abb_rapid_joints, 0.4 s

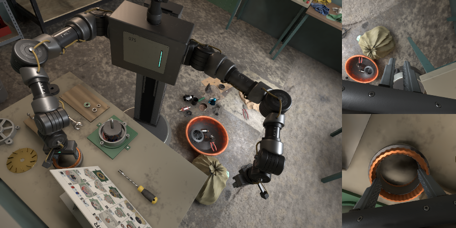R joints 99 13 -121 73 -65 17 -48, 615 -173 63, 0 0 -100, 34 -94 0, 74. L joints 105 65 -124 74 -72 12 -51, 479 619 74, 0 -1 -100, 51 -86 1, 17. Torso joints 725. Base. Camera 858 215 973, -58 -1 -81, -27 95 18
T_ROB_R: MoveAbsJ [99.1,12.6,-121.1,72.9,-64.6,16.7,-48.5], vmax, fine, tool0;
T_ROB_R: g_MoveTo 73.7;
T_ROB_L: MoveAbsJ [105.5,65.4,-124.2,73.9,-72.0,11.9,-50.8], vmax, fine, tool0;
T_ROB_L: g_MoveTo 16.6;
Set_torso [724.8];
Set_base [0.0,0.0,0.0];

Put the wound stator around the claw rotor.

T_ROB_R: MoveAbsJ [106.8,13.2,-119.9,75.7,-68.7,21.9,-47.7], vmax, fine, tool0;
T_ROB_R: g_MoveTo 82.7;
T_ROB_L: MoveAbsJ [105.4,65.6,-124.2,74.0,-71.9,11.8,-50.8], vmax, fine, tool0;
Set_base [0.1,0.0,0.0];
